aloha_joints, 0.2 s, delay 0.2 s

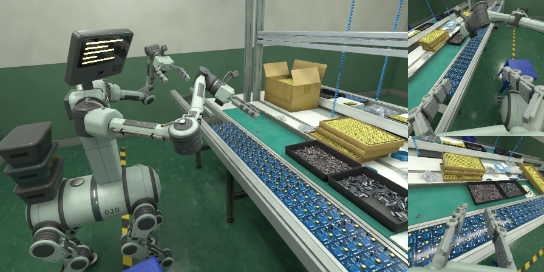R joints 86 43 -70 111 -146 108 75, 658 -258 157, 70 -45 -56, -49 -87 10, 41. L joints 60 43 -16 129 -82 86 15, 440 63 244, 31 -79 -53, -90 -43 11, 116. Torso joints 219. Camera 215 -1046 473, 26 87 -41, 95 -31 -5
[1.047, 0.747, -0.280, 2.257, -1.438, 1.499, 0.261, 1.00, 1.495, 0.756, -1.229, 1.939, -2.546, 1.884, 1.308, 0.35, 0.219]

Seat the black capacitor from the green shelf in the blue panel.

[1.053, 0.746, -0.279, 2.254, -1.435, 1.500, 0.262, 1.00, 1.690, 0.429, -1.557, 1.646, -2.448, 1.930, 1.664, 0.35, 0.217]
